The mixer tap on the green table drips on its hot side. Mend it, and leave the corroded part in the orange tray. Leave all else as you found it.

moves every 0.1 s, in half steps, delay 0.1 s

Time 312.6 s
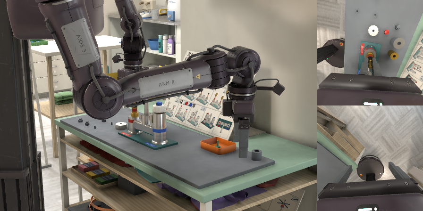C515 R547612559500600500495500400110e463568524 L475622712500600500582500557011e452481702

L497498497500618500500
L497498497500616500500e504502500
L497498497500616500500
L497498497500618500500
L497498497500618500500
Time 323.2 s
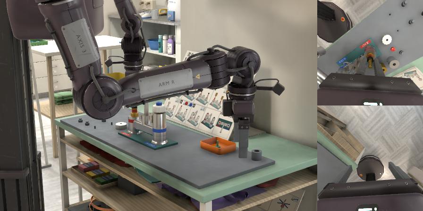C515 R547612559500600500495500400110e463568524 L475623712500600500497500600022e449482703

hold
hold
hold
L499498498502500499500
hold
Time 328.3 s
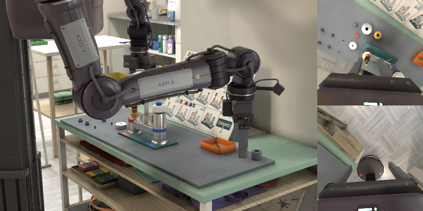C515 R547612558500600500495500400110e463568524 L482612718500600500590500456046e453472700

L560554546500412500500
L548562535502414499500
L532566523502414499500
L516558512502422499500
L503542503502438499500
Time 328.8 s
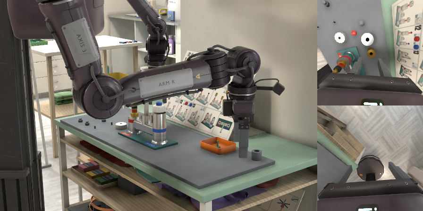C515 R547612559500600500495500400110e463568524 L496628728500600500593500537046e454497704

L500522500502460499500
L497508499500482500500
hold
hold
L499514498
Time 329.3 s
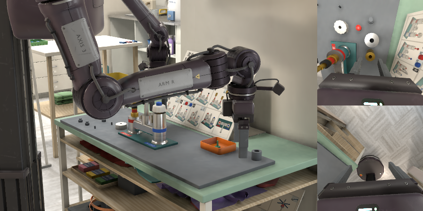C515 R547612559500600500495500400110e463568524 L496633729500600500580500559046e455505703

L499532498
L498542496
L497540497
L497530497
L497516499502500499500
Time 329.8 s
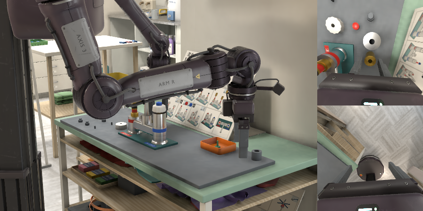C515 R547612559500600500495500400110e463568524 L497643729500600499581501559046e457513702

L497504497
hold
L497498499
L497498499500500500478
hold
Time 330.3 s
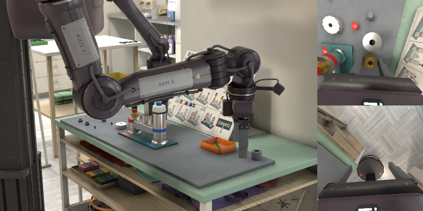C515 R547612559500600500495500400110e463568524 L497644729500600500581500559046e457516701

hold
hold
hold
hold
hold
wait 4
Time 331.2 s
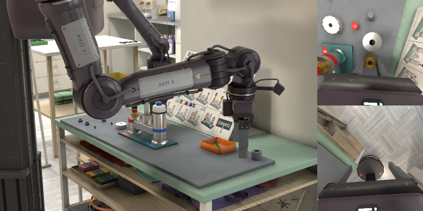C515 R547612559500600500495500400110e463568524 L497644729500600500581500559035e457516701

hold
L497490499
L497478497
L497452497
L493426494500502500500
L486406489
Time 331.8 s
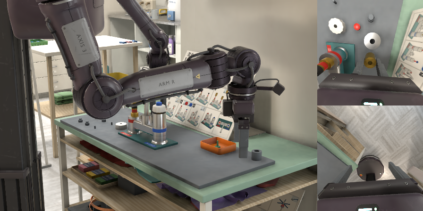C515 R547612559500600500495500400110e463568524 L496637729500600500581500559034e456510702

L476398480500502500500
L464400472
L453406462
L440420454498502501500
L434438448
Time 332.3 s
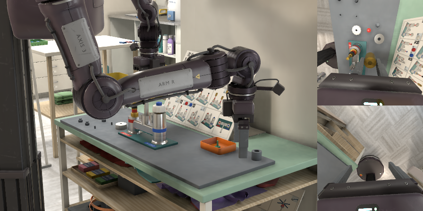C515 R547612559500600500495500400110e463568524 L487611722500600501582500558034e453479702

L435470452499502498500
L446502461
L468538477
L490562491498502501500
L497564499
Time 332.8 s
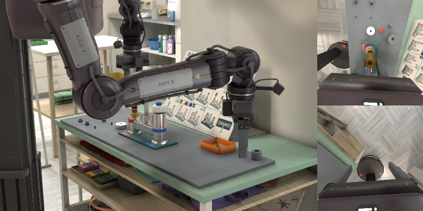C515 R547612558500600500495500400110e463568524 L474611712501600500582500557034e451468699

L497552499
L497534497503502501500
L497520497
L497508497
hold
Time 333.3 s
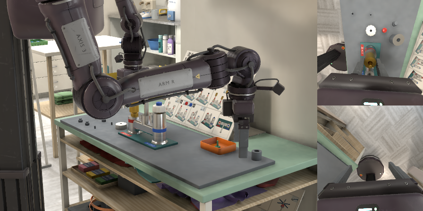C515 R547612559500600500495500400110e463568524 L474623712500600500583500555034e452480702

hold
hold
L499498498
hold
L499498498
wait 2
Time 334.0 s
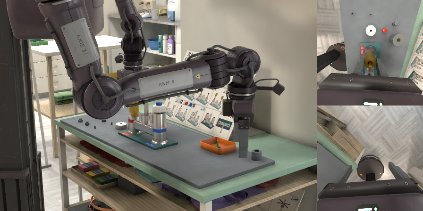C515 R547612559500600500495500400110e463568524 L475623712500600500583500555034e452481702

L499498498
L499502498
L499506498499492498500
L497506499499450498500
L498504496502406499500
L499506498502388499500
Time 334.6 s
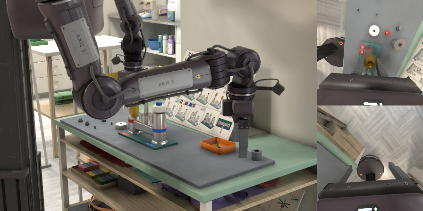C515 R547612558500600500495500400110e463568524 L475624712500600500566500575034e452482703

L497504499500384500500
L497500499500384500500
L497500499502384499500
L497500497500384500500
L497500497500384500500
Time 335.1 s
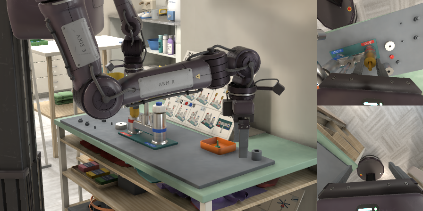C515 R547612559500600500495500400110e463568524 L475626712500600500463500593035e450484703

L499498498500528500500
hold
hold
hold
hold
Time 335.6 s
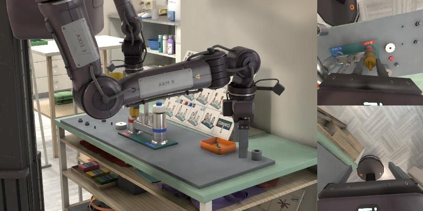C515 R547612559500600500495500400110e463568524 L475626712500600500465500594035e450484703

hold
L497498499500548500500
L497498499499598498500
L497498499500616500500
L497498499500618500500
L497498499500616500500
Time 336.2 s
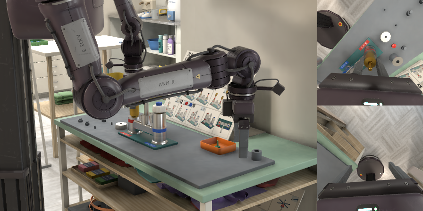C515 R547612559500600500495500400110e463568524 L475626712500600500533500594035e451484703

L497498499500616500500
L497498499500618500500
L497498499500618500500
L499498498500616500500
L499498498500616500500
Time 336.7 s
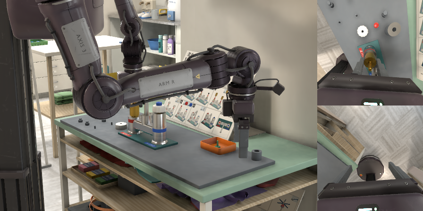C515 R547612559500600500495500400110e463568524 L475626712500600500599500511035e453483703

L499498498500618500500
L499498498500618500500
L499498498500616500500
L499498498500618500500
L499498498500618500500
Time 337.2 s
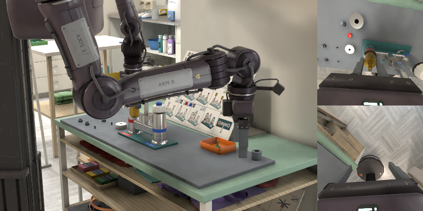C515 R547612559500600500495500400110e463568524 L475626712500600499554500416035e456483702

L499498498500616500500
L499498498500616500500
L499498498500616500500
L499498498500618500500
L499498498500618500500
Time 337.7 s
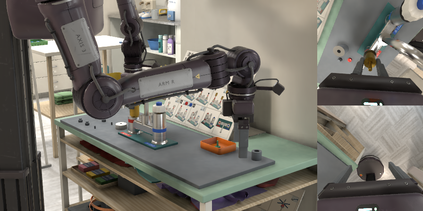C515 R547612559500600500495500400110e463568524 L475626712499600500448499414035e459482702

L499498498500618500500
L499498498500608500500
L498498496500566500500
L498498496500524500500
hold
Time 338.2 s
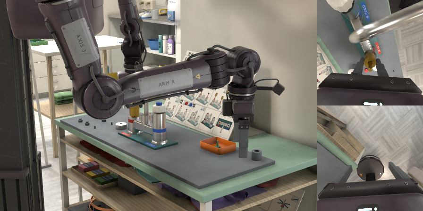C515 R547612559500600500495500400110e463568524 L475626712500600500401500483035e462482701

hold
L498498496500500500511
hold
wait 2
L497498499
hold
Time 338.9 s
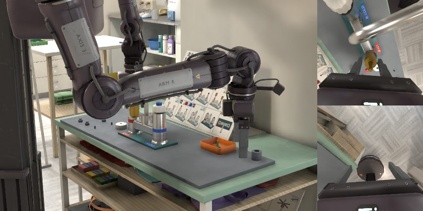C515 R547612559500600500495500400110e463568524 L475626712500600500401500484046e462482701

L497498499500492500500
L497498499500450500500
L497498499500406500500
L497498497502386499500
L495498498502382499500
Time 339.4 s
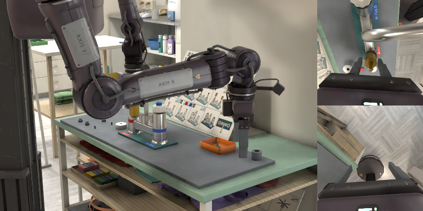C515 R547612559500600500495500400110e463568524 L475626712499600500414499449046e461482702

L497498499500382500500
L497498499500384500500
L497498499500384500500
L498498496502382499500
L497498497502382499500
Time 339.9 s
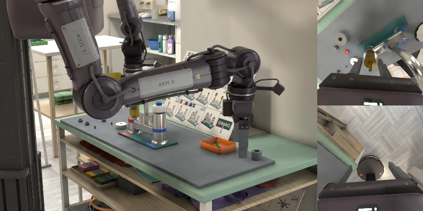C515 R547612559500600500495500400110e463568524 L475626712500600499508499400046e457483702

L497498497500382500500
L497498499500382500500
L497498499502382499500
L499498498502382499500
L499498498499384498500
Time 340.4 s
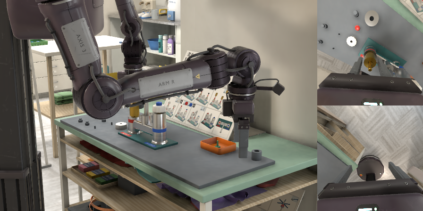C515 R547612559500600500495500400110e463568524 L475626712500600500593500464046e455483703

L497498499500384500500
L497498499500382500500
L497498499500382500500
L497500497500384500500
L498498496500384500500
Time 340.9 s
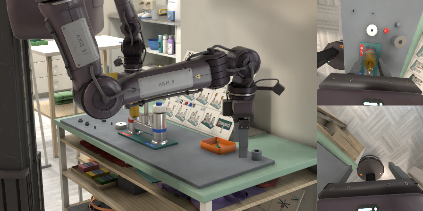C515 R547612559500600500495500400110e463568524 L475626712500600500573500569046e453484703

L499498498500382500500
L497498499500382500500
L497498497500382500500
L499498498500382500500
L499498498502384499500
